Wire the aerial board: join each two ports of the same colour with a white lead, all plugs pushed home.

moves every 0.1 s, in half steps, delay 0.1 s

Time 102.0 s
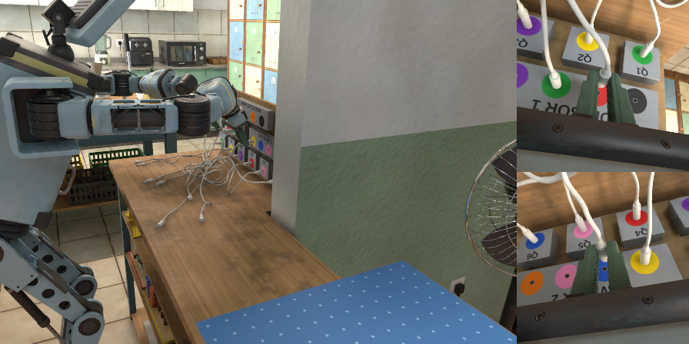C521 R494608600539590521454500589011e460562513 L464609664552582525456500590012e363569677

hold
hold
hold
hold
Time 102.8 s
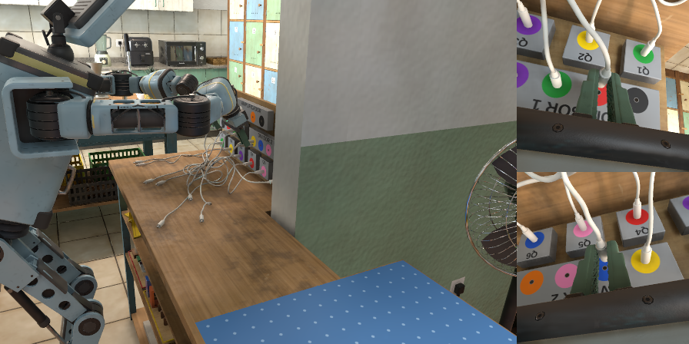C521 R495608600540589521454500589011e460562513 L465609665552581525456500590012e363569677

R520502506 L519500512
R514500508 L514500508
R514496508 L515498507
R515498507 L515498507
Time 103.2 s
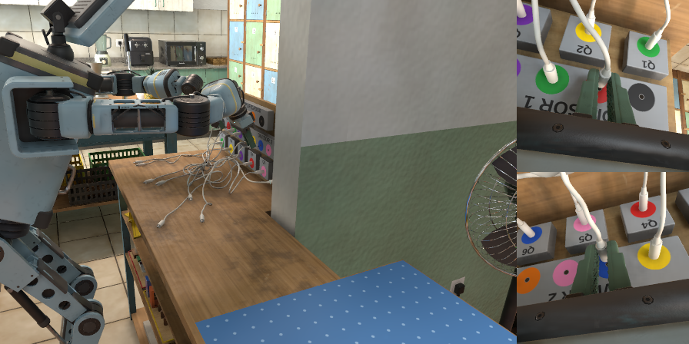C521 R500609601539590520454500589011e459563515 L469609667552582525457500590012e366568675

R516500508 L516500508
R518500509 L519500507
R521502511 L522500509
R523502512 L526500511
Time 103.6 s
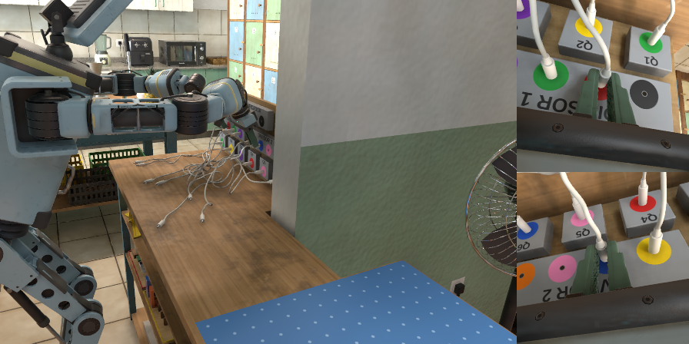C521 R502609602538590520455500589011e458563518 L471609668551582525456500590012e368568673

R525502513 L529502514500502496500
hold
R518500509 L521500508
R507500504 L508500503
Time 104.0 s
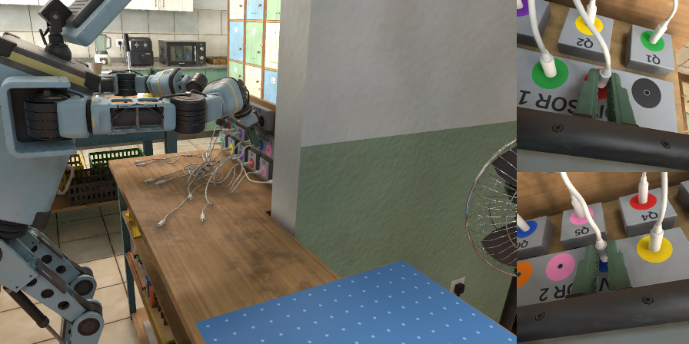C521 R503609603537591519455500589011e457563520 L472609669550583524457500590012e370568672

R495500497 L497500498
R493500496 L495500497
hold
hold
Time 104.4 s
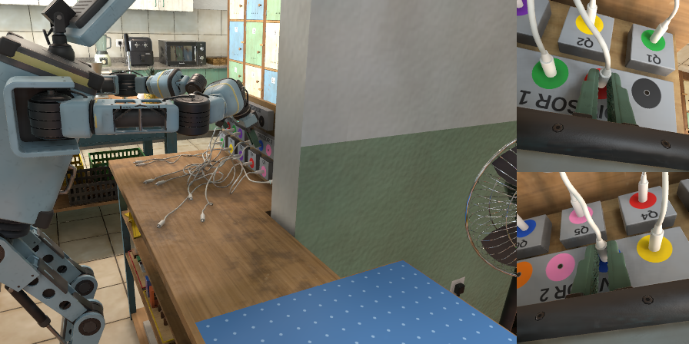C521 R503609603539590521454500589011e458563517 L472609669552582524457501590012e368568674

R495500497499500502516 L497500498500500500516
hold
hold
hold
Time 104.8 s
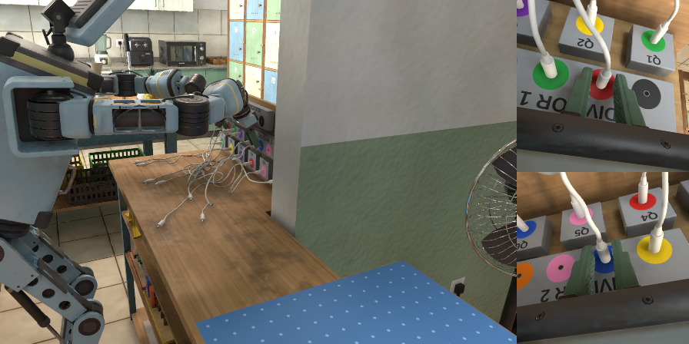C521 R502609602539590521454499589027e458563517 L472609669552582524457501590028e368569674

R500500500 L499498497
R498494499 L488484485500502500500
R493486496 L478470472500504500500
R488478493 L474470455500516500500e483482513
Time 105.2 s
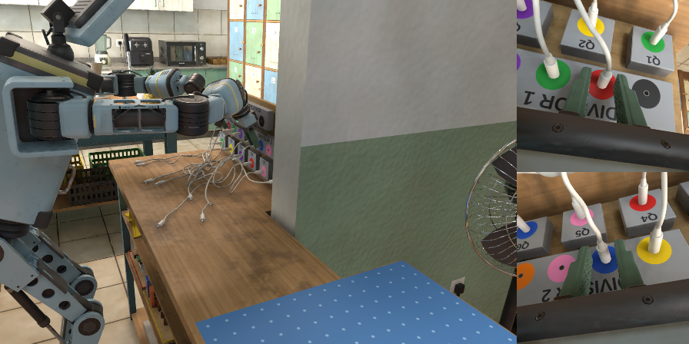C521 R502608602539590520454500589027e458563517 L470608667552582524458500591028e367568674

R486474492 L478480441500530500500
R485476490 L482490439500536500500
R484476488501500498500e506482480 L486496439500538500500
R483478485 L487502438500538500500
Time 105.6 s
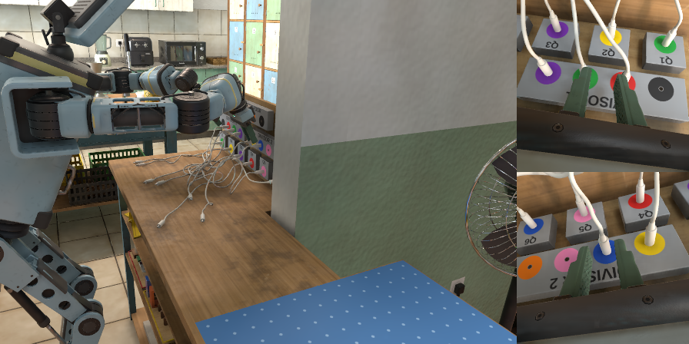C521 R499603600539590520454500589027e459561514 L465603656556581514475500597028e363566677

R482478484501500498500 L488504433500536500500
R482482484501500498500 L488508429500536500500
R482482484 L487510426500538500500
R481484481501500498500 L487512423500538500500e510502495
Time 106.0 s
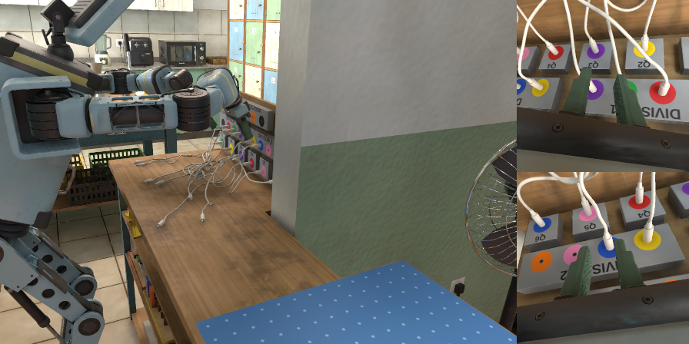C521 R495599597541589521454500589027e460558509 L462604642558581498503500600028e362567677

R479486480502500497500 L488514422500536500500
R481488478 L490516418500538500500
R481488478501500498500 L488518417500538500500
R481492478499500497500 L488520417500536500500
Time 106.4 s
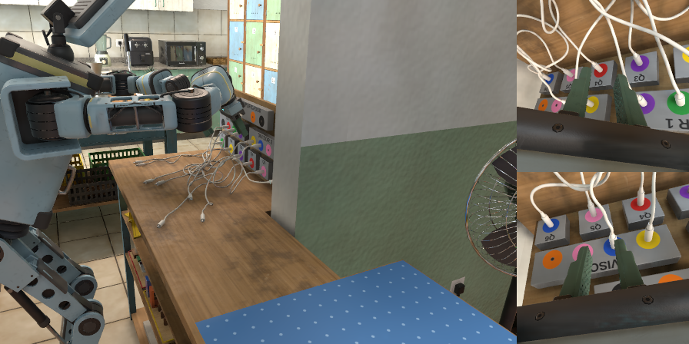C521 R491595593542588522454499589027e461557504 L460607624555581482531500595028e364569676

R482494477500502496500 L487522419499536502500
R482494477e502492471 L490522418500538500500
R480494476501500498500 L489524420500536500500
R479494477501500498500 L489526420500536500500e532510475
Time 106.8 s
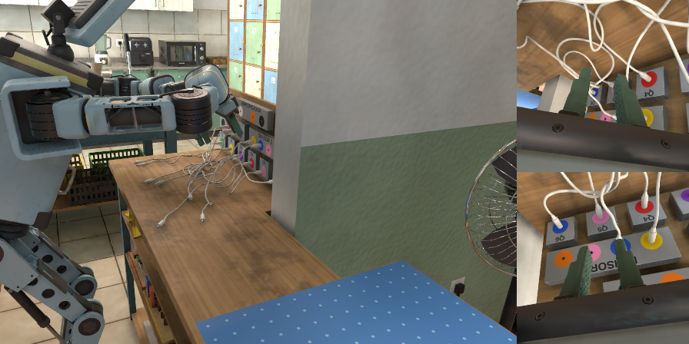C521 R487594588545587523455500589027e462556498 L457611606548581468556500583028e370573672

R481496478502500497500 L489526423500538500500
R482496477 L490524425500536500500
R480496476501500498500 L488526429500536500500
R480498476502502497500 L489526432500536500500
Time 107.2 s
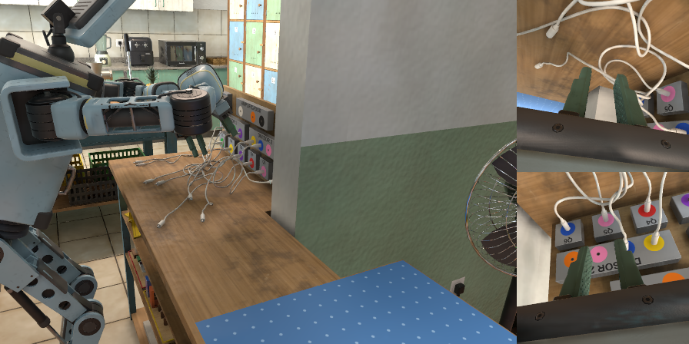C521 R483593582547585524455500589027e462556493 L454617589538582456577500564028e377576666

R480498476 L489528434500538500500
R480500476501500498500 L490528440500538500500
R482500477502500497500 L490530444500536500500
R482500477500500496500 L490534444500534500500
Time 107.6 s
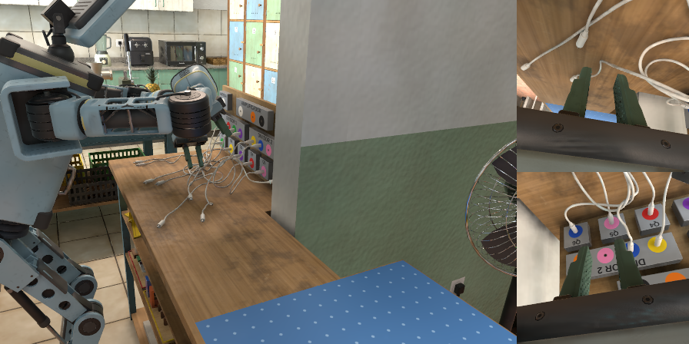C521 R478592577548584525456499590027e462556487 L452623575524582447592500540028e383580658

R482498477500500496500e498492477 L490540444500532500500
R484500480 L493544455500522500500
R490500486501500498500 L497542470
R494502494 L500528486
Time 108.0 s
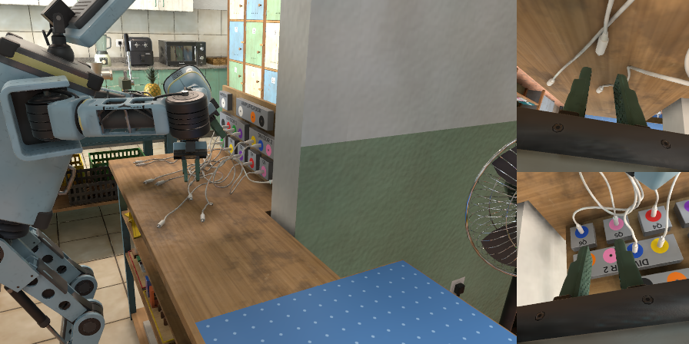C521 R474592572551582526455500590027e462555483 L450631564511582443598500519028e388586649

R498500499
hold
hold
L501516475500500500490e512500481
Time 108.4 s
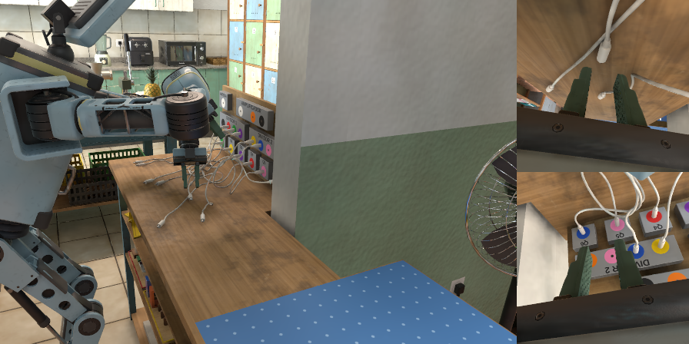C521 R474592571551582526455500590027e462555482 L450635562511582443598499518028e389588647

L502534452
L501536461
L501530487
L502520501
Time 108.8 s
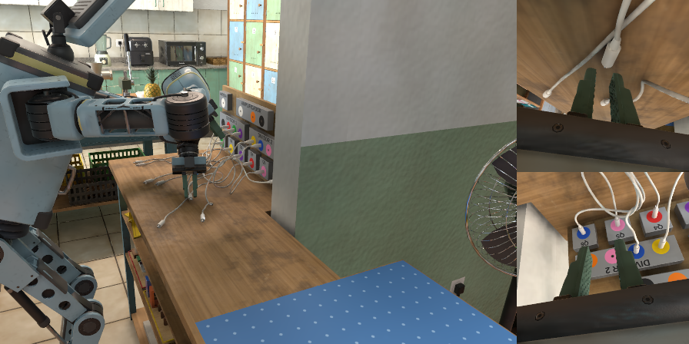C521 R474592571551582526455500590027e462555482 L450641555511582443598499518018e391590642

L498514503500502500500
L499506509
L497502517
L495502523
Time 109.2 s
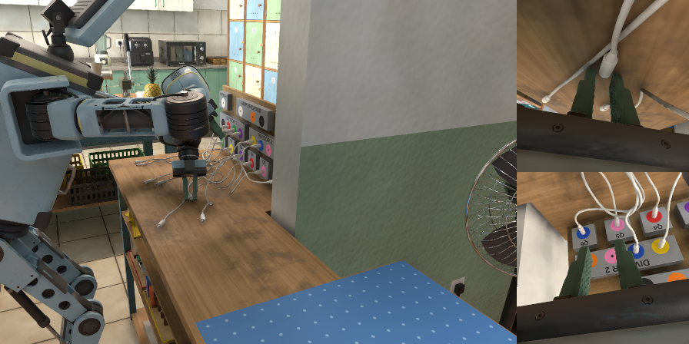C521 R474592571551582526455500590027e462555482 L450643556511581443598499518018e390591642

L496502526
L497502524
L497500520
L498498511
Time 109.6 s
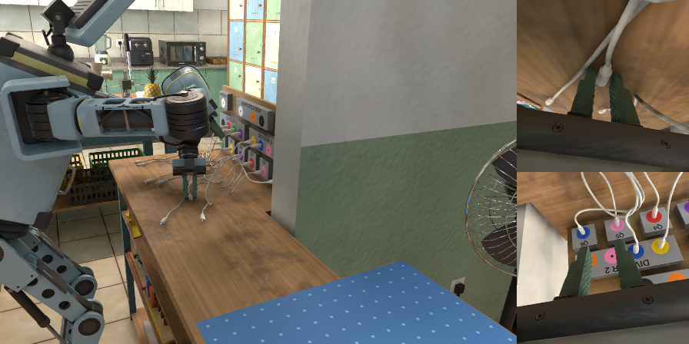C521 R474592571551582526455500589027e462555482 L449644561511582443598500518018e388591646

hold
L500500500
L500500500500500500482
hold
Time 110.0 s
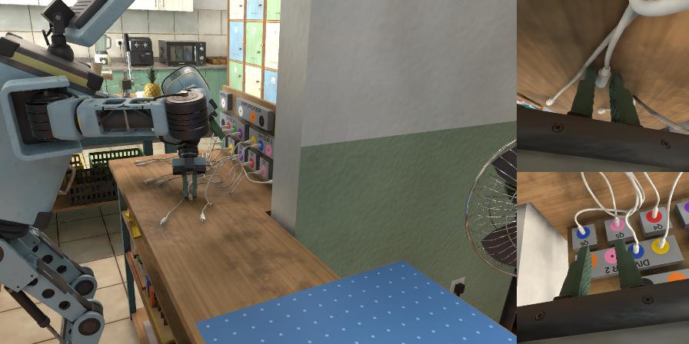C521 R474592571551582526455500590027e462555482 L449643562511582443598499518018e387591647

hold
hold
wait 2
R501500494 L500476500
R502498485 L502446501500498500500
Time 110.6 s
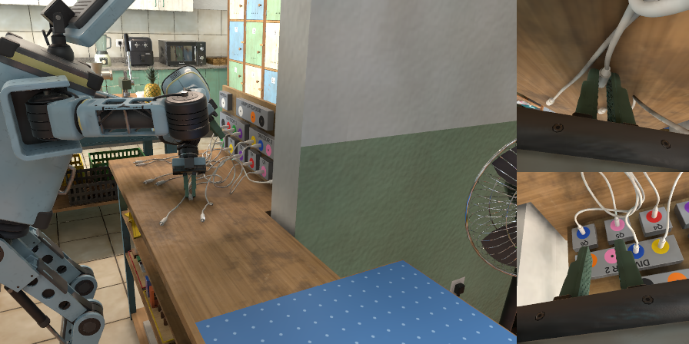C521 R474592571551582526455500590027e462555482 L449643562511582443598500518011e387591647

R503498476 L504418505500494500500e508452517
R505498470 L505406510500490500500
R506498468 L509408515500478500500
R505500470 L513422517500468500500
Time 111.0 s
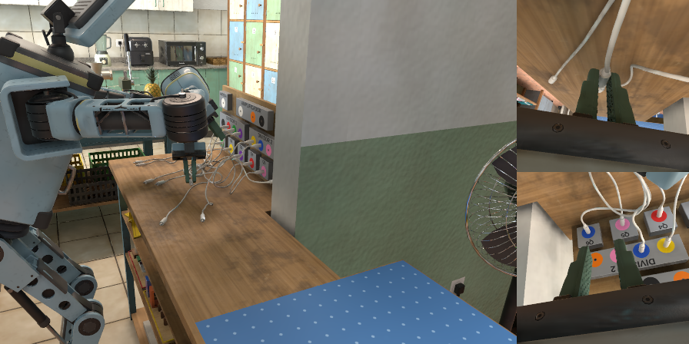C521 R474592567551582526455500589027e461556477 L450628563513582444598499522011e389583650

R506500471 L514436518500464500500
R506498471 L516444520500464500500
R505498470 L517450522500462500500e495462516
R505498470 L517454525500462500500e496462514
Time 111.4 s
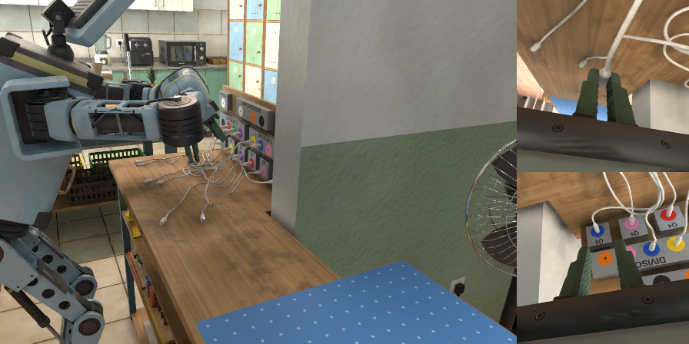C521 R476591560551582526455500589027e459556470 L453613567527582449589499546011e388574654

R505498470 L516458527499464502500e495466511
R506498471 L518462528499464502500
R507498469 L520462529500462500500
R506500468 L520466532500462500500
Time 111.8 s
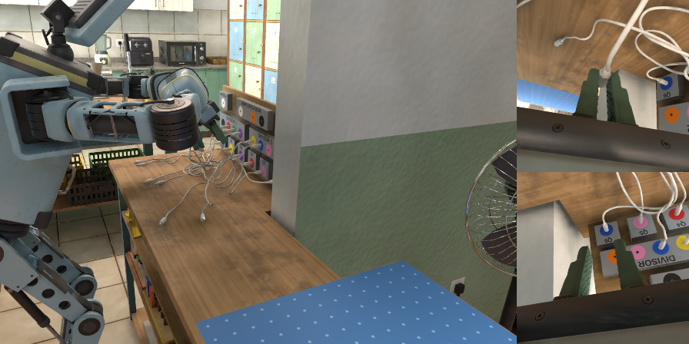C521 R477591554551582526455500589027e457556463 L457603573540582458572500569011e387567656

R506498468 L521468534498462499500
R506498471 L521472534500464500500
R505498470 L521474534500464500500
R505500470 L522474533500462500500
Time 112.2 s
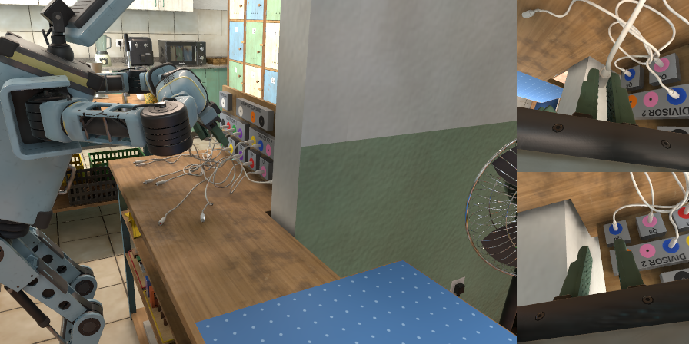C521 R478590547551582526455500589027e454557456 L461596580550581471550500587011e387562657

R505500470 L521478534500462500500
R507498469 L523480535500464500500e503476495
R507498469 L524482536500464500500
R505498470 L524484536500462500500
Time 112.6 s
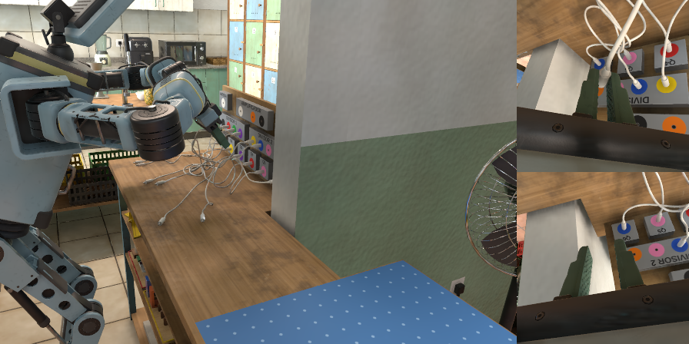C521 R479590540551582526455500590027e451557450 L466591588556581486524500597011e388557656

R505498470 L523486535500462500500
R505498470 L525486535500462500500
R506498468 L525488535500464500500
R507498469 L525490535500464500500
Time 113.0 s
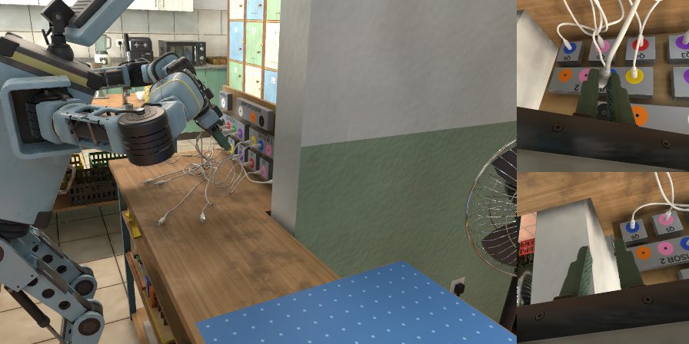C521 R480590534551582526455500589027e447558443 L471588596558581502496501600011e390554653

R506498471 L527492536500462500500
R505498470 L531494534500464500500
R505498470 L541496540503468499500e516484470
R506498471 L552498545502472501500
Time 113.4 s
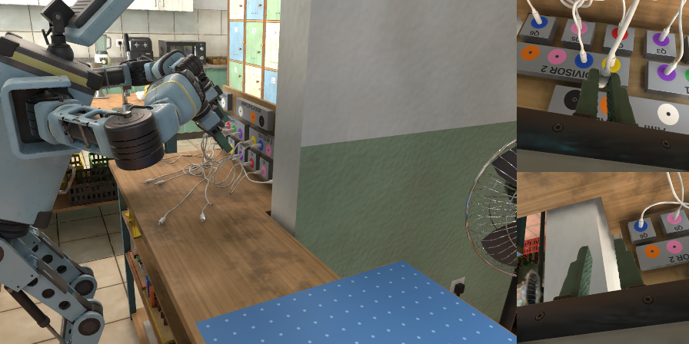C521 R482589527551582526455500589027e442558437 L478586603555581518468501595011e393553648

R506498475 L554498541500482500500
R503500483 L545502530
R501500491 L525504516
hold
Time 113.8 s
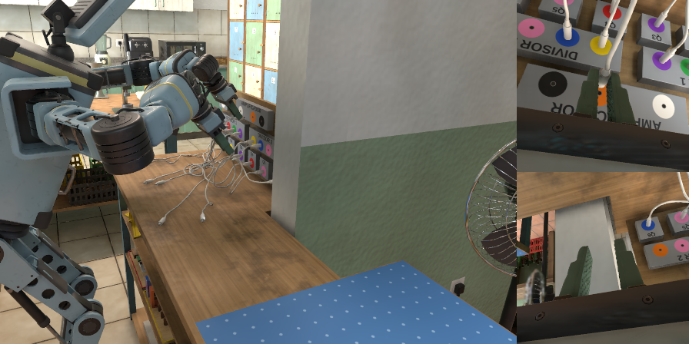C521 R483589522551582526455500589027e439559433 L489586612552582526455500589011e397551641

hold
hold
L510500511499502502500
L516500520
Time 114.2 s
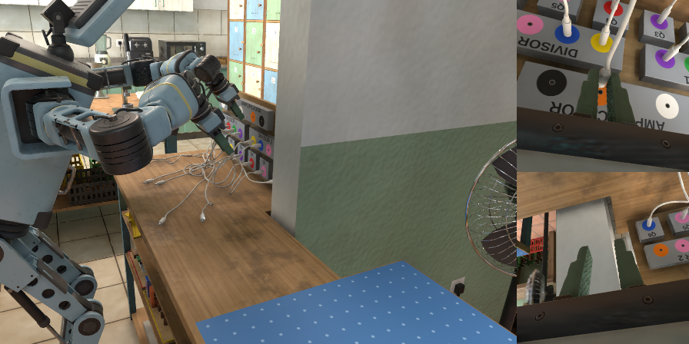C521 R483589521551582526455500589027e438559433 L490586612552581526456500590011e397552641

L517500518
L515500510500502500500
L515500507
L513500506
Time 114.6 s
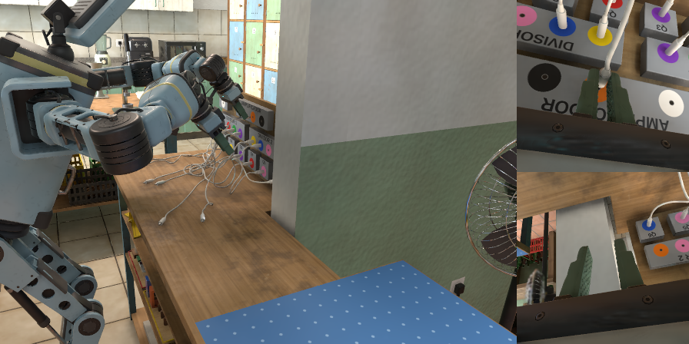C521 R483589521551582526455500590027e438559433 L493586616552582525457500590011e398552639

L515500507
L516500508
L518500509
L522500509
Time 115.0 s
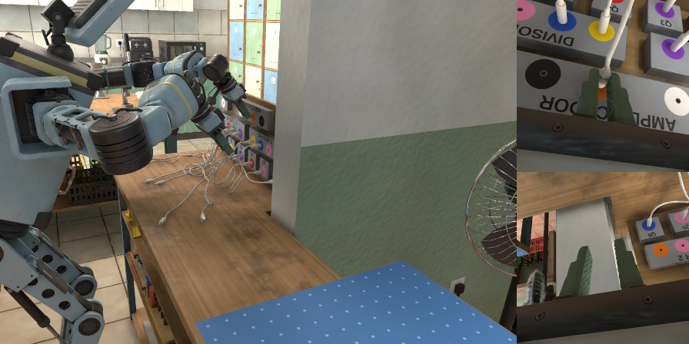C521 R483589521551582526455500590027e438559433 L496586617551582524457500590011e399552637

L526500511
L526500511
hold
L520500510
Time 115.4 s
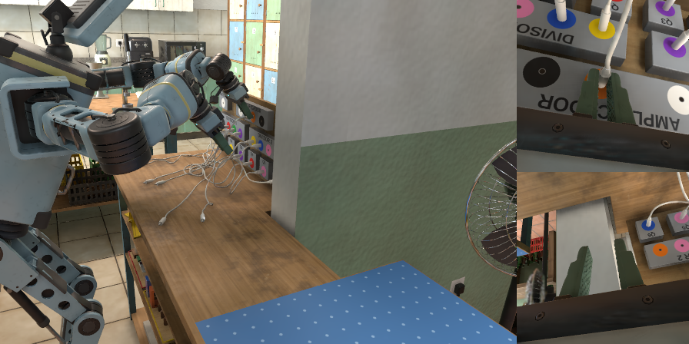C521 R482589521551582526455500589027e438559433 L497586617549583524457499590011e400552634

L508500505
L497500498
L495500497
hold
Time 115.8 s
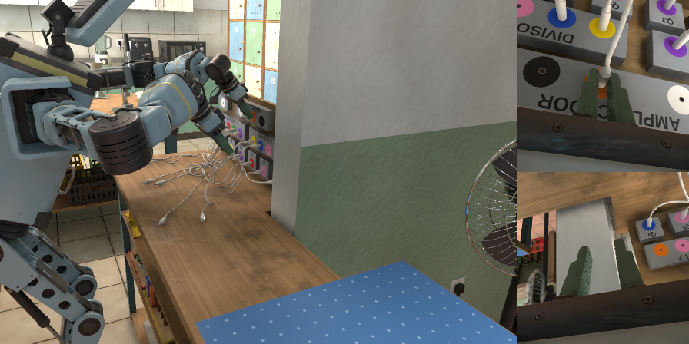C521 R483589521551582526455500590027e438559433 L497586617551582525457500590011e399553636

hold
hold
L495500497500500500517
hold
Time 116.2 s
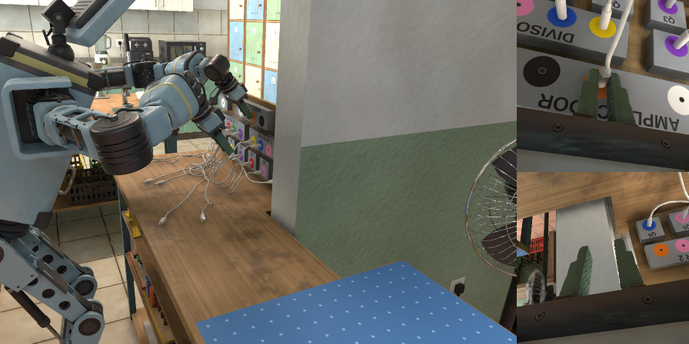C521 R483589521551582526455500590027e438559433 L497586617552582525457500590011e399553637

hold
hold
R502502501500502500500 L498498499
R500502500500506500500 L485486490499502502500e494486510
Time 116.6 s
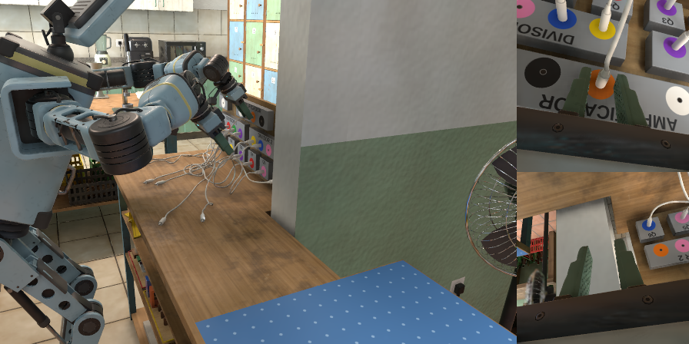C521 R483589521551582526455500590027e438559433 L496586617552582525457500590028e399553637

R498502499500512500500e506492506 L469474481500506500500e484480525
R499500497500520500500 L463476477500518500500
R501500498500524500500 L465488473500532500500
R501502498500526500500 L470496476500536500500
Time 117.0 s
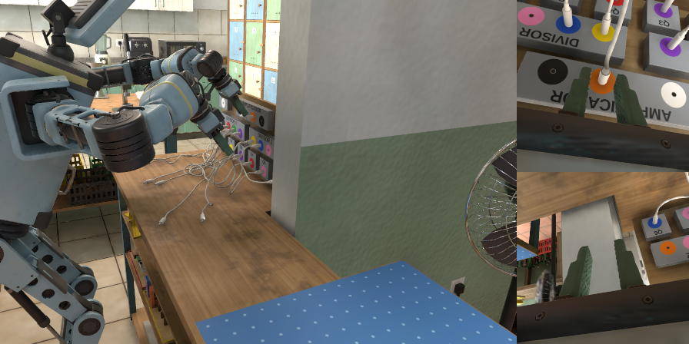C521 R483589521553582521464500593027e440557434 L491582613554582521463500593028e396550642

R500502496500526500500 L474502477500536500500
R500502496500526500500 L475504475500538500500
R500502496500526500500 L474506477500538500500
R500504496500526500500 L473508476500538500500
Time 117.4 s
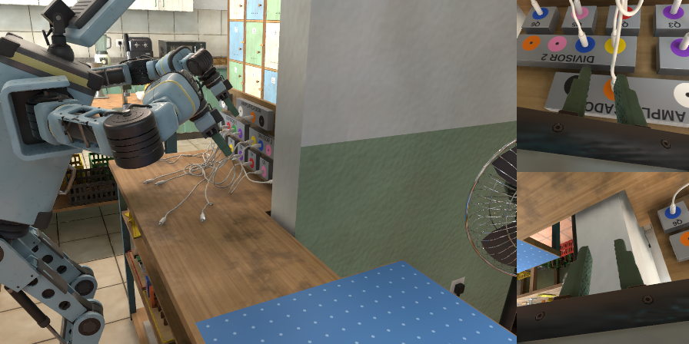C521 R483590520556582510483500598027e443557439 L485582608558581506490500600028e392552650

R499504497499526502500 L471510475500538500500e480510528
R499502497499526502500 L469512474499536502500
R498502496500526500500 L469512474500536500500
R499504494500526500500 L469516474500538500500
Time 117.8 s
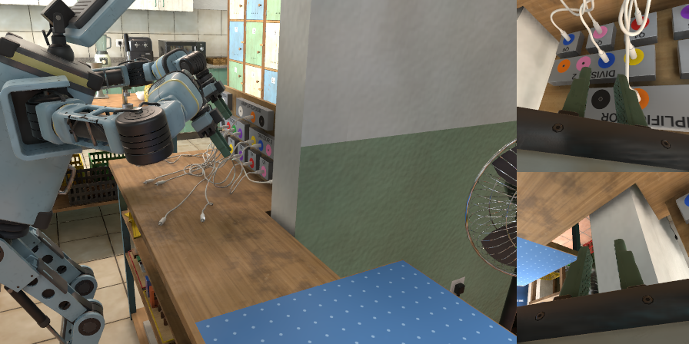C521 R483590519557582499502500600027e447557444 L478584603557582489519500598028e388555656

R499504494500526500500 L467516474500538500500
R499502497500526500500 L468516473500538500500
R498502496498526499500e514492523 L466520472500536500500
R498504496498526499500 L466520472500536500500
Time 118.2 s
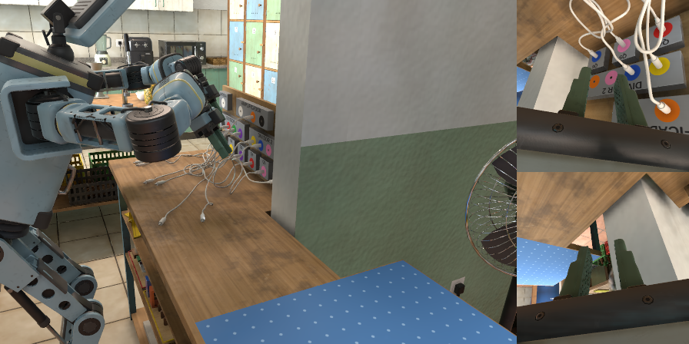C521 R483591518556582488522499597027e450557449 L471588597552581474546500589028e385560660

R498504496500526500500e511488524 L465520473500538500500
R497504498501526503500e510480522 L463520472500538500500
R498502496500526500500e508476521 L463524472501538503500
R498504496500526500500e507478519 L463524472502538501500
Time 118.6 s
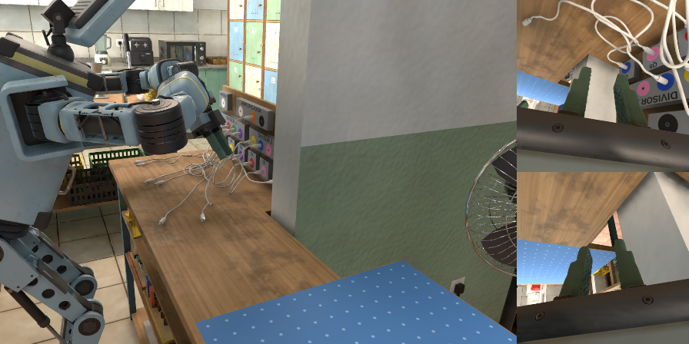C521 R482592518552582477541500591027e453554453 L463592591543581461569499573028e383564662

R498506496500526500500e507482519 L463526472500536500500
R497504498500526500500e507480519 L462524474500536500500
R497502498500526500500e504474519 L464522475500538500500e502516497
R495504497499526502500e504474519 L462524474500538500500e500516496
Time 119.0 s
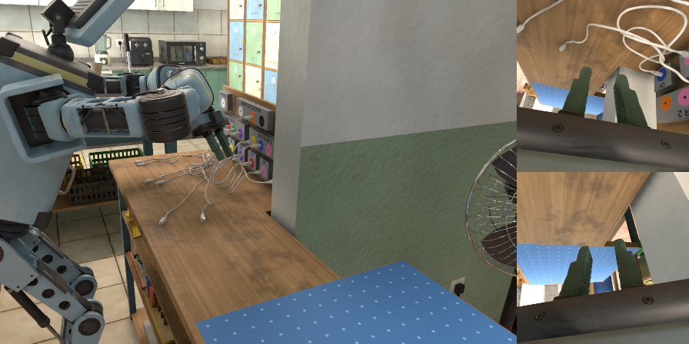C521 R482593517547582467558500581027e454550458 L455597585530582451586499551028e382569662

R497502498500526500500e503474518 L464522475500536500500e501516494
R495506497500526500500e503478518 L464528475499538502500e505520492
R497504498500526500500e503480518 L465526476500538500500
R497504498500526500500e501476517 L465524476500536500500
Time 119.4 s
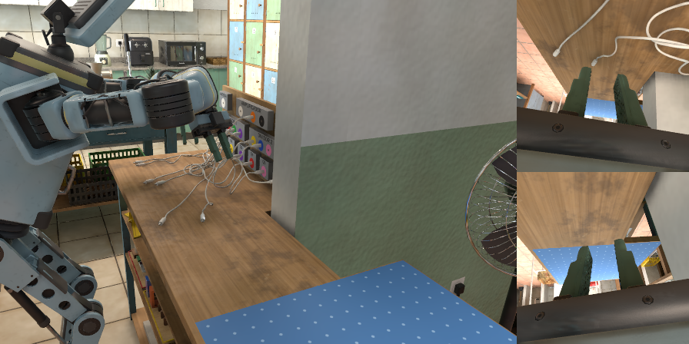C521 R481594516539582458573500568027e455544462 L447603579515582444597499524028e382573661

R497506498500526500500e500472519 L464524478502536501500
R496504500500526500500e500474519 L465524480502538501500
R496504500500526500500e499476516 L468524480500538500500
R495506497502524501500e498478518 L469526481500536500500
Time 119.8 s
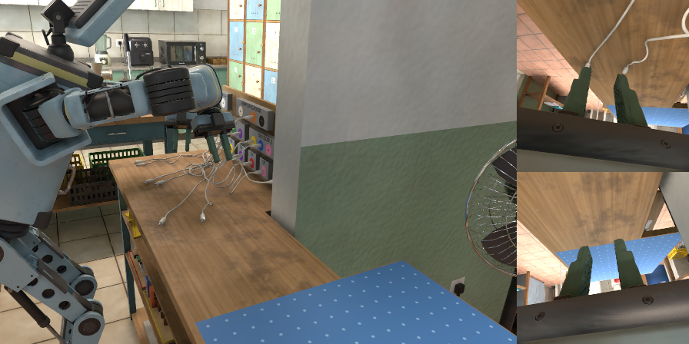C521 R480594516530582451585500552027e455539466 L439608574499582443600499496028e384576658

R496504500502524501500e497474517 L470522484500536500500
R496504500500526500500e499480521 L470522484500538500500
R496506500500526500500 L472522485500538500500
R497506498500526500500e499486516 L474520486500538500500
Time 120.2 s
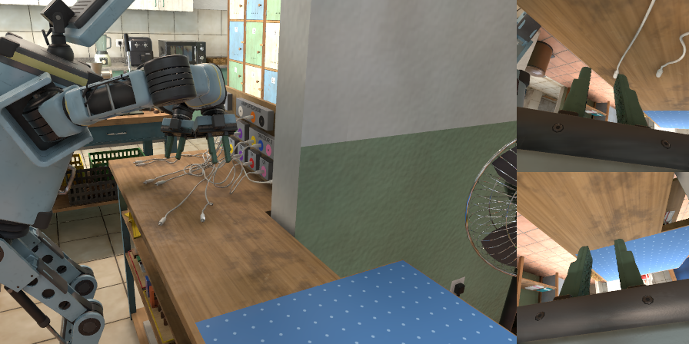C521 R479596515520582446594500535027e455534470 L432613571483582445595499468028e387579654

R497506498500526500500e497478517 L475520487502536501500
R496504500500526500500 L474522486502536501500
R496508500500524500500 L471526486500534500500
R496516500499518502500 L474532486500526500500
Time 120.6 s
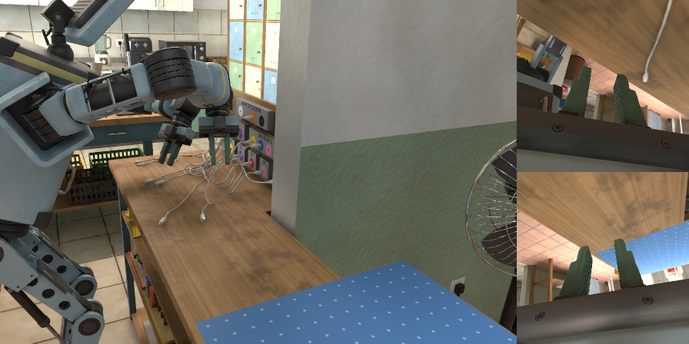C521 R478597515509582444599500515027e455532473 L427618568468582453582500443028e390581648

R497518501500512500500 L478532486500514500500
R498512499 L486520492
hold
hold
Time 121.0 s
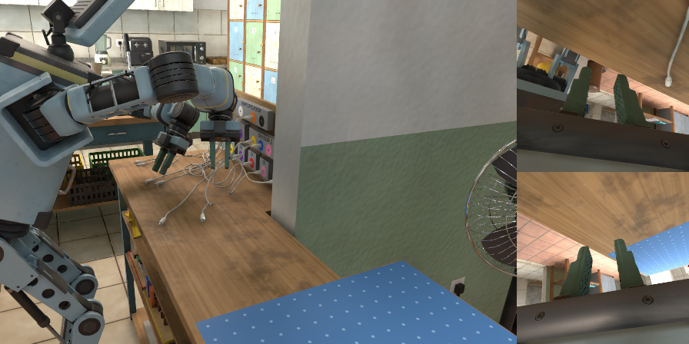C521 R477600515503582443600500505027e456533474 L422624565462582457574499433028e391585646

hold
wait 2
B500501500
B500506500
B500513500
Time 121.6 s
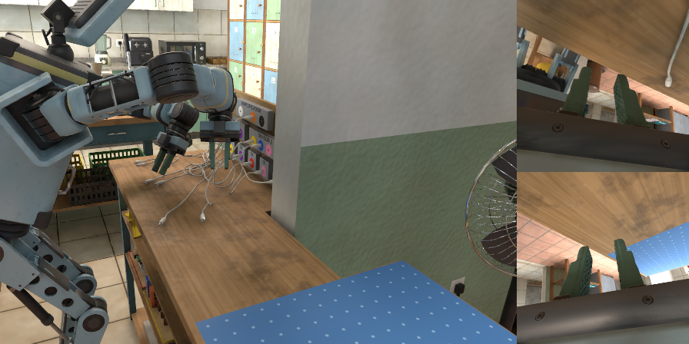C521 R477600515503582443600500506027e456533474 L422624565462582457575499433028e391585646

B500520499
B500526499
B500530499
B500533499
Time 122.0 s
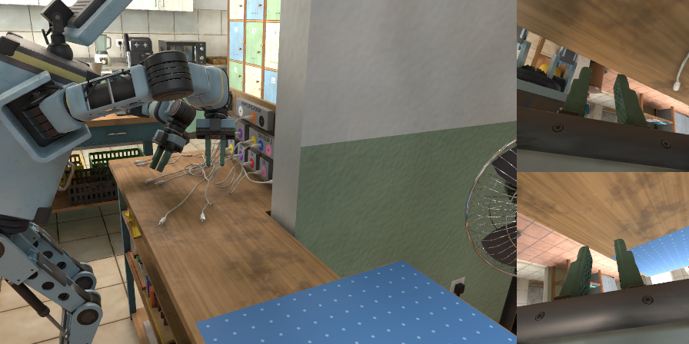C521 R473600523503582443600500505027e452533481 L418624573462582457574499433028e387585653

B500534499
B500533499
B499531499
B499527500
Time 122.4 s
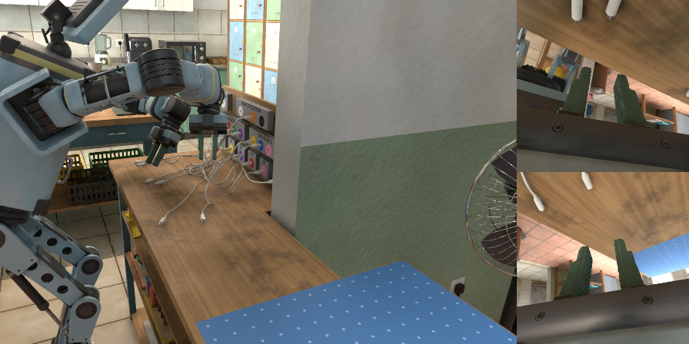C521 R466600536503582443600500505027e446533494 L411624586462582457574499433028e381585666

B500522500
B500516500
R503502499 B500510499
hold
